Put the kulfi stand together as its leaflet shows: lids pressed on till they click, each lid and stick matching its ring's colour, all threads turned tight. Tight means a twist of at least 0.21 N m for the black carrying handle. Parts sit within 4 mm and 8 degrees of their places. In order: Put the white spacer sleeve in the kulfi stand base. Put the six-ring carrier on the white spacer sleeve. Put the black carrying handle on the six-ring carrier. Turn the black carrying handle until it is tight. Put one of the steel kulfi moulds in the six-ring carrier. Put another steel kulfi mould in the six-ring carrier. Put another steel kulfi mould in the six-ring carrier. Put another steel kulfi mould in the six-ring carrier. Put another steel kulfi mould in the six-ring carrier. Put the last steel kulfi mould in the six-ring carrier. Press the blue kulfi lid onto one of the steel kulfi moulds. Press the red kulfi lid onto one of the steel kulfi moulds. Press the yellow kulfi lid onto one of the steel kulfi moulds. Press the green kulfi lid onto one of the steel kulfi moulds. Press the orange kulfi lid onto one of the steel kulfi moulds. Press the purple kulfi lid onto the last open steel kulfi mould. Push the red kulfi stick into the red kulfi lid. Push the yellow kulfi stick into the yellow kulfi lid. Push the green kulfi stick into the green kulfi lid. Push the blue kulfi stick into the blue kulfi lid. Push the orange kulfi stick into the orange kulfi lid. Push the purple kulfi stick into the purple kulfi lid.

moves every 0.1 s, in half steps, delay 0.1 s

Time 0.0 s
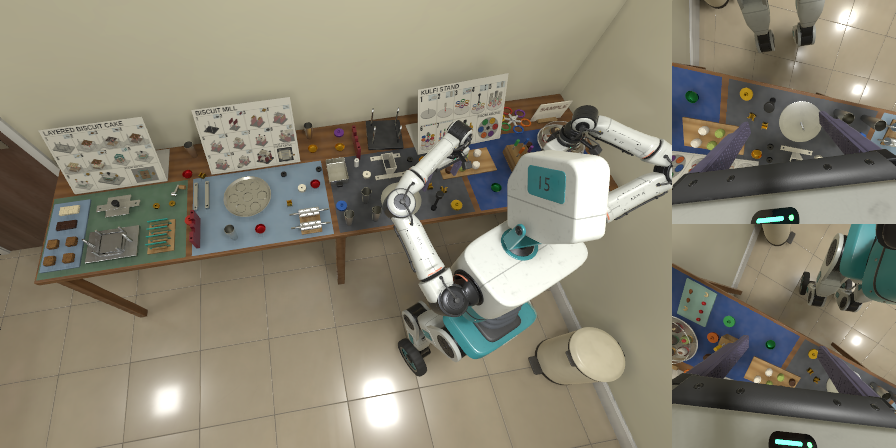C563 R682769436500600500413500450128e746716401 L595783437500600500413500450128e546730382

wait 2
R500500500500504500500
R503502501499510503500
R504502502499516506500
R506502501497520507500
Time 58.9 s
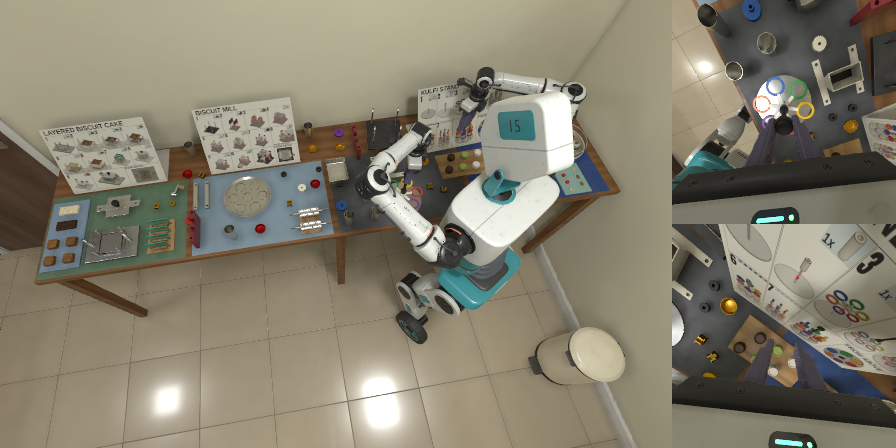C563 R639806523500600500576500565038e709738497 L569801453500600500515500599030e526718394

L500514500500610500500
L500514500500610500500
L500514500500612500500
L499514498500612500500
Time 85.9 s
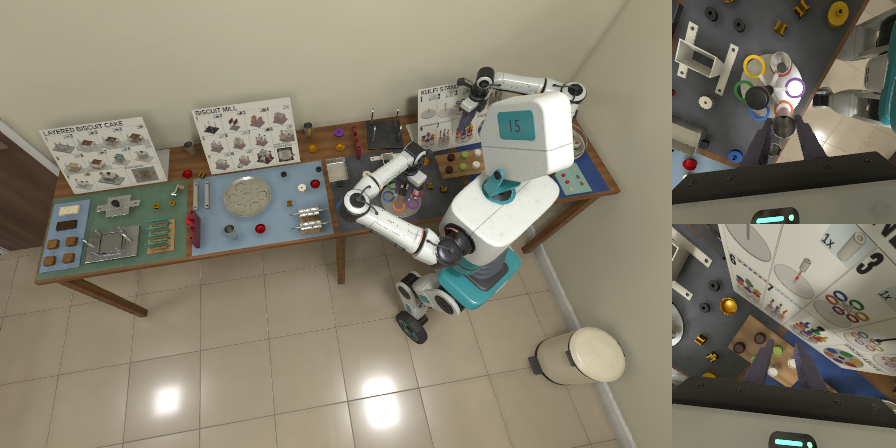C563 R639806524500600500576500565038e709738497 L564808438500600500570500429041e512735384

hold
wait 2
L498516501
L497532502
L498546501
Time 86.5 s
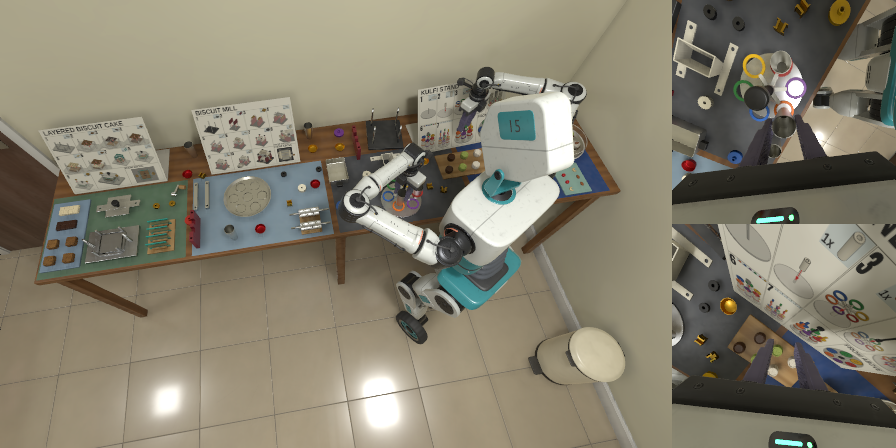C563 R639806524500600500576500565038e709738497 L564811438500600500570500429041e512736384

L500552500
L500554500
L500550500
L500536500e501512506
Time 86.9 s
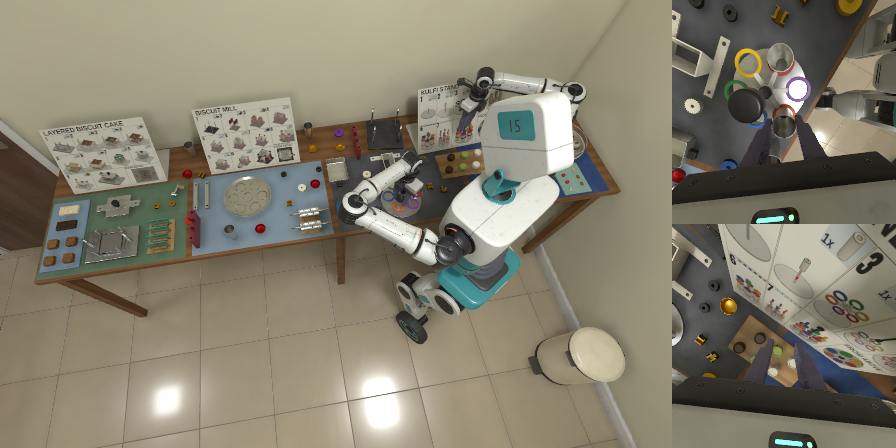C563 R639806524500600500576500565038e710738497 L564822438500600500570500429041e511742386

L500522500
hold
L500502500
hold
hold
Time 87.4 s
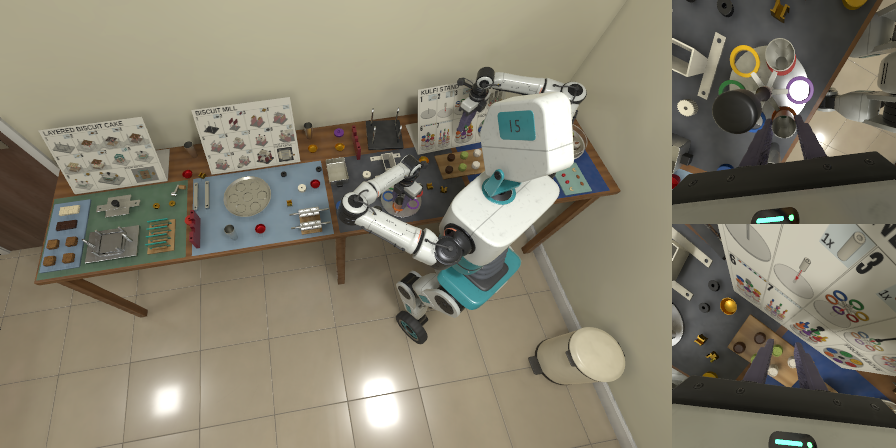C563 R639806524500600500576500565038e709738497 L564826438500600500570500429041e511743386

L500502500500500500511
hold
hold
hold
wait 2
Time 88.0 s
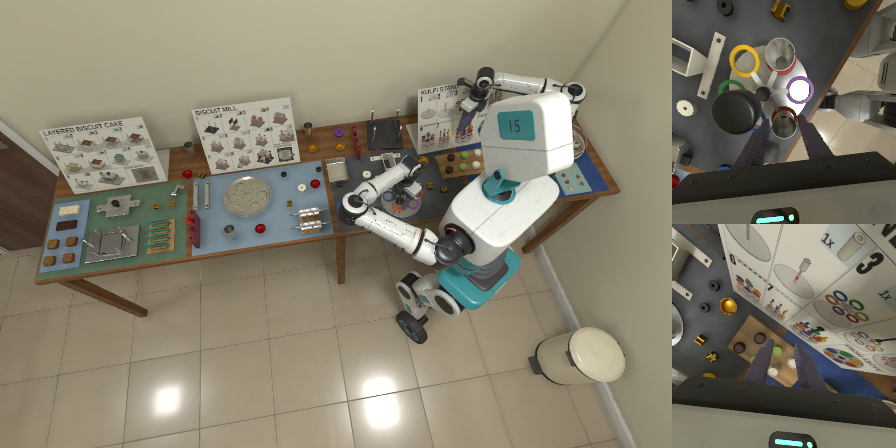C563 R639806524500600500576500565038e709738497 L564826438500600500570500429052e511744386

L500492500
L500480500
L493466497500498500513
L479452492500492500500
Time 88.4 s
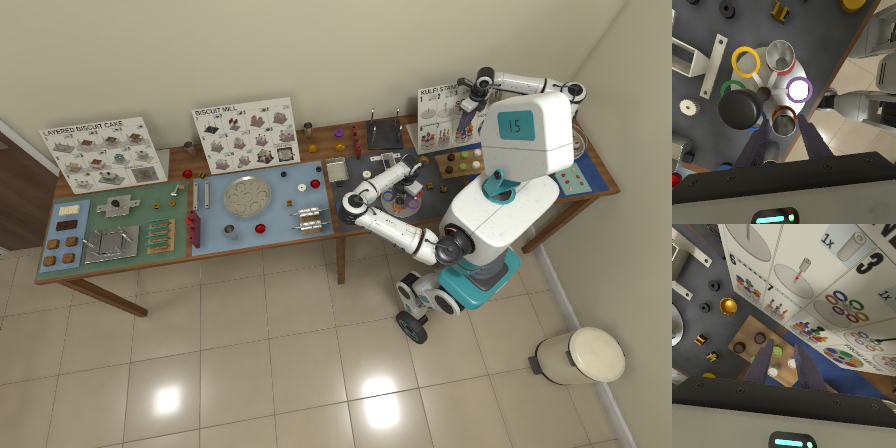C563 R639806524500600500576500565038e709738497 L564823438500600500570500429052e511743386

L452452480500484500500
L421464467500476500500
L408478463500472500500
L418486466497474499500
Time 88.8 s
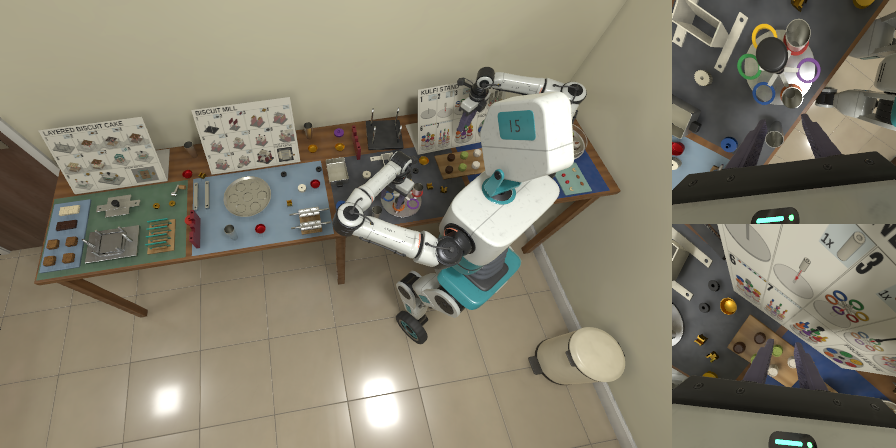C563 R639806524500600500576500565038e710738497 L548814432500600501581501442065e506739369

L441500478497482499500
L469516489498490501500
L490522495e500502496
L499518498
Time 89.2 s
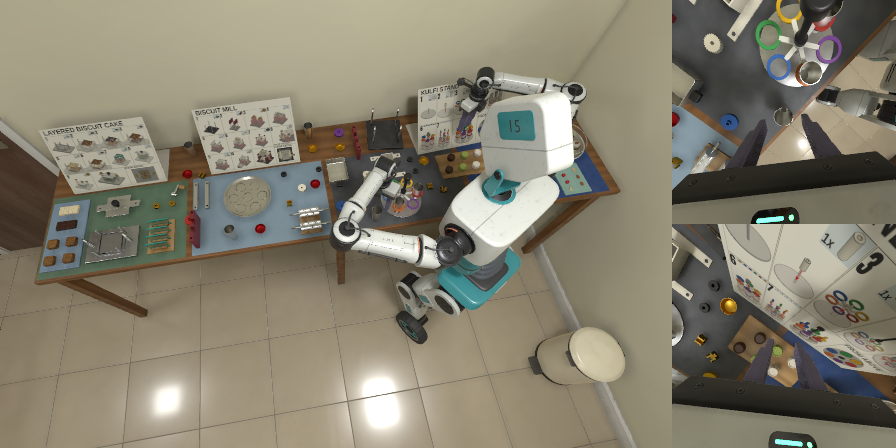C563 R639806524500600500576500565038e710738497 L540815429501600500586499449065e505741363

L501508502
L500504500
hold
hold
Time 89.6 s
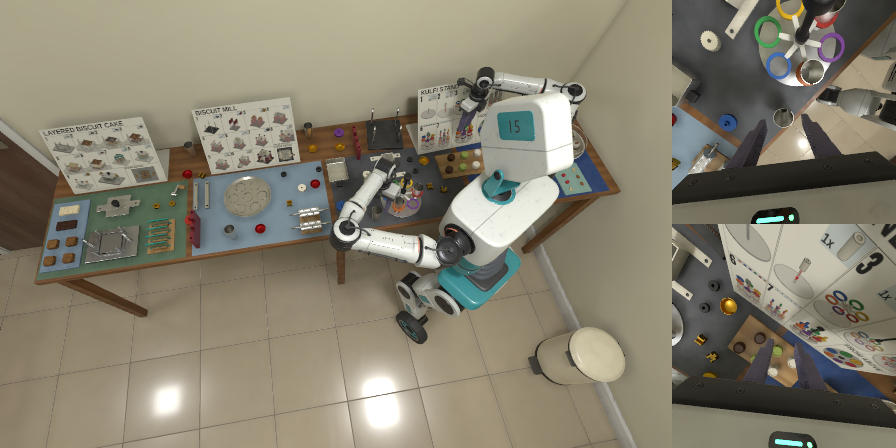C563 R639806524500600500576500565038e709739497 L540817429500600500586500449065e505741363

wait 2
L498514501
L499528503
L501538502
L500542500
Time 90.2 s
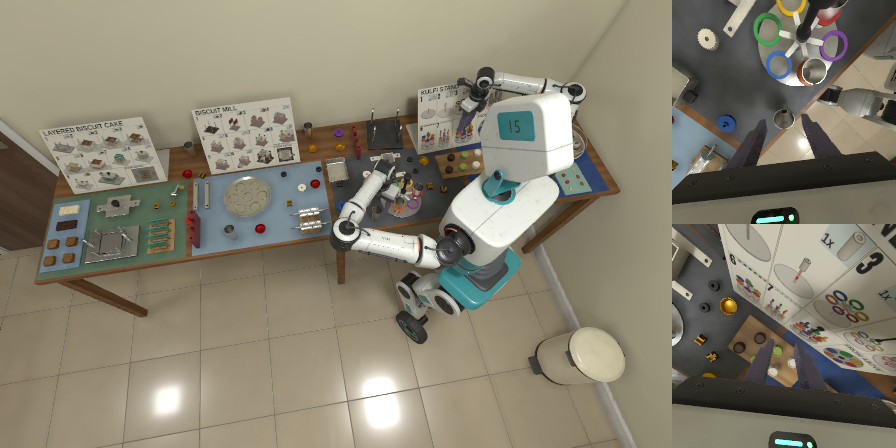C563 R639806524500600500576500565038e709738497 L540821429500600500586500449065e505744364

L500534500
L500520500
L500508500
hold
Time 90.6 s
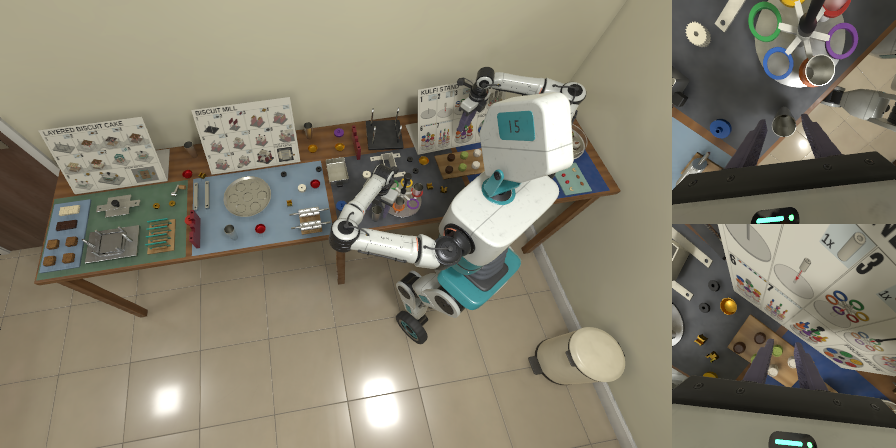C563 R639806524500600500576500565038e709738497 L540827429500600500586500449065e504746364

L500500500
L500500500500500500460
L500500500500500500460
L500502500500500500460
hold
L500500500500500500460
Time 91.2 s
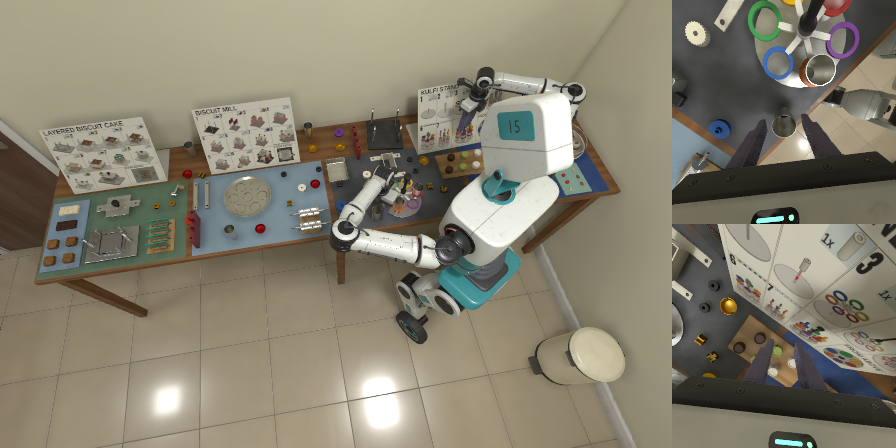C563 R639806524500600500576500565038e709739497 L540828429500600500586500449046e504746364

L500500500500500500460
hold
hold
L500486500
L500468500
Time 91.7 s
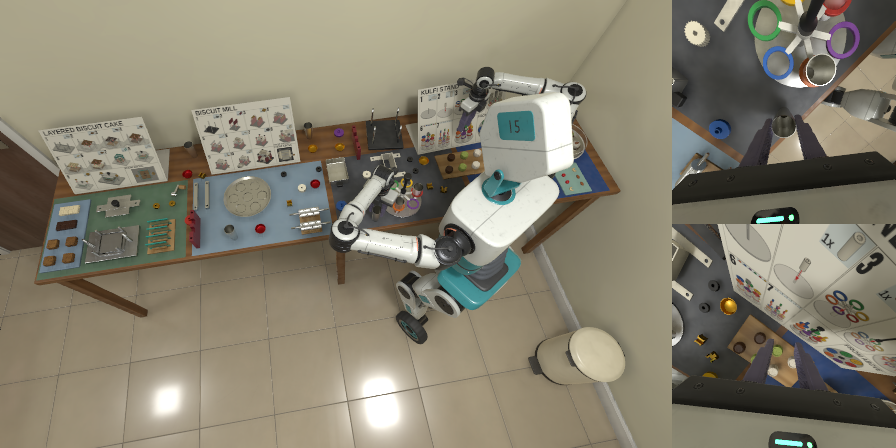C563 R639806524500600500576500565038e709739497 L540828429500600500586500449041e504746364

L504444502
L511426503500498500500
L530410510500496500500e511450514
L552404515500496500500
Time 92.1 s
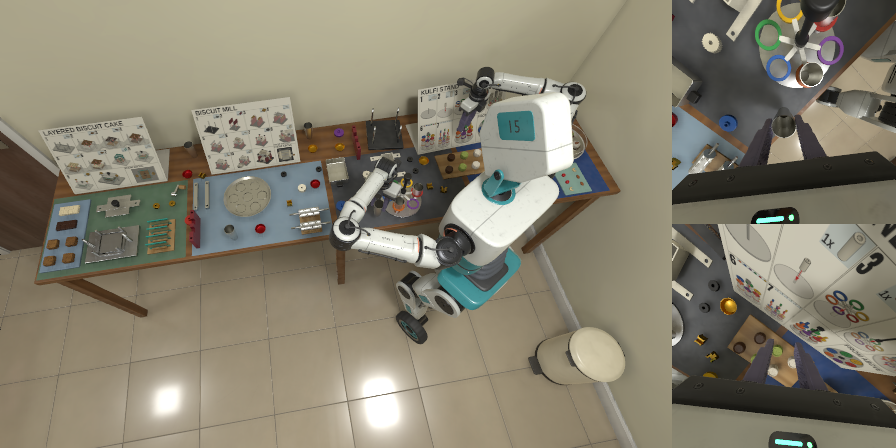C563 R639806524500600500576500565038e709738497 L542814429500600500587500450041e505742364

L576420523498494501500
L595446528498492501500
L607470532499490498500
L610488533501488497500e547468584
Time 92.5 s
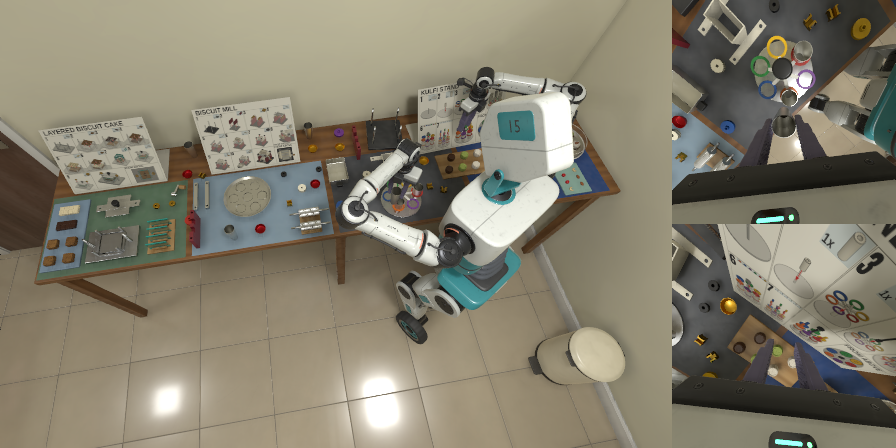C563 R639806524500600500576500565038e709738497 L560798435499600500589501455041e510730375

L596506530502490499500
L574520524502494499500
L543528513501496497500
L515528505
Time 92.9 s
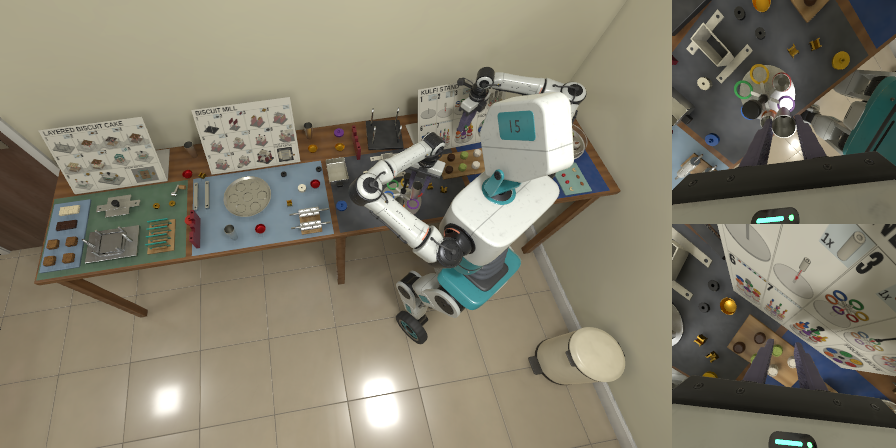C563 R639806524500600500576500565038e709738497 L579801440499600499592500461041e521726394

L501522502
L500514500
L500506500
hold
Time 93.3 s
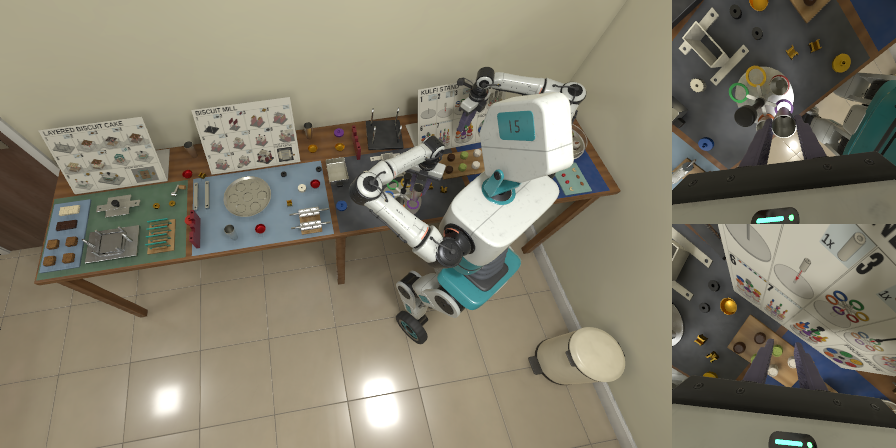C563 R639806524500600500576500565038e709738497 L580805441500600500592500461041e521728395

hold
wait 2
L500512500
L500528500
L499540498
